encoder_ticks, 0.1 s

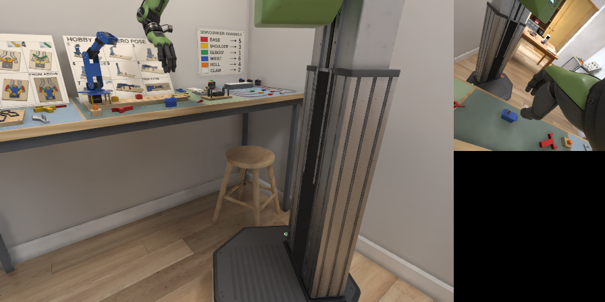R joints -55 139 90 66 34, 401 -309 942, -7 9 -99, -47 88 11, 40, tips 14 20 124, 24 75 125, 6 75 125, -10 40 66. Torso joints 680. Base. Camera 249 659 990, -7 -93 -37, -100 7 0
1420,3629,3076,2796,2439,40,14,20,124,24,75,125,6,75,125,-10,40,66,680,0,0,2048

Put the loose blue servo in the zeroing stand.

1424,3627,3074,2805,2440,40,15,19,124,23,75,125,6,75,125,-10,40,66,652,0,0,2048
